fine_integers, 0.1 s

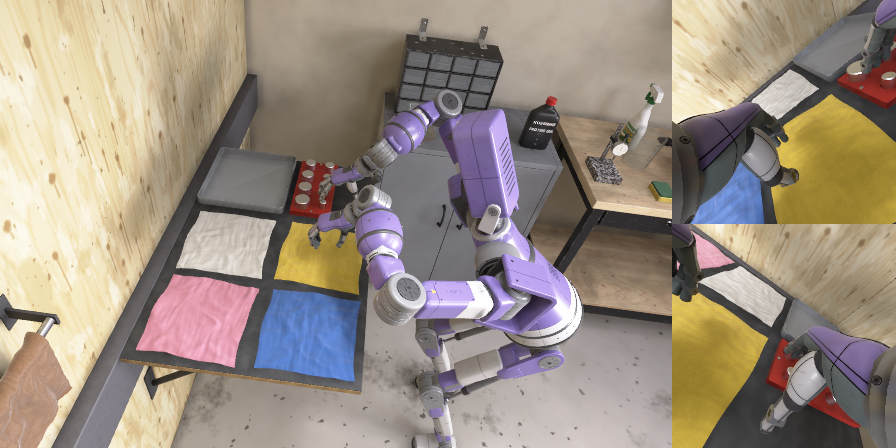R 527 -191 995, 1 0 -100, 100 -8 1, 96, tips 15 -12 123, 22 106 124, 4 106 125, -12 107 122. L 544 3 998, 2 0 -100, -100 8 -2, 45, tips 15 -17 124, 21 -77 126, 4 -77 125, -12 -78 122. Base. Camera 528 965 1980, 0 -73 -69, -99 -9 9
52695,-19127,99459,23092,21206,166,9600,1476,-1210,12298,2152,10552,12396,386,10596,12528,-1249,10656,12169,54367,291,99765,-21169,23032,-145,4503,1489,-1687,12425,2094,-7683,12556,414,-7698,12516,-1237,-7757,12166,0,0,0

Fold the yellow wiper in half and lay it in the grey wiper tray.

52738,-19005,99461,23088,21198,143,9600,1471,-1224,12278,2129,10528,12400,386,10554,12519,-1243,10677,12163,54402,411,99737,-21200,23030,-138,4554,1524,-1632,12449,2091,-7703,12558,413,-7678,12527,-1240,-7737,12163,846,2849,1
